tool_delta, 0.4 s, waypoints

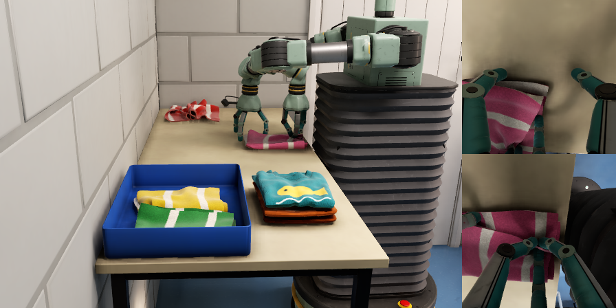R 237 470 1670, 0 100 2, 88 1 -47, 4, tips 0 -12 148, 7 3 149, -10 5 148. L 64 481 1704, -5 100 -1, -60 -2 80, 116, tips 0 66 147, 57 -33 146, -57 -33 147. Base. Camera 506, 0 31 95, 100 -1 0

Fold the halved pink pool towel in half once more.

R503498501500500500498t500517492i483491488m518490489 L500500502500501500501t500500500i500500500m500501500 B500500500
